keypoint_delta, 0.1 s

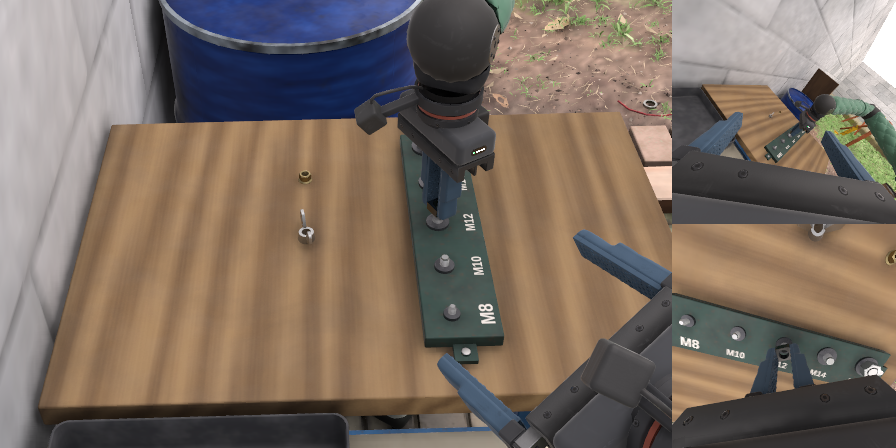R 106 674 774, 0 100 0, -50 0 86, 18. L 116 440 396, -48 23 85, 75 -40 53, 110. Camera 1575, -1 68 74, 100 1 0

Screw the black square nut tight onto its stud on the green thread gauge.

R500505500490499517509499485 L500500500500500500500500500
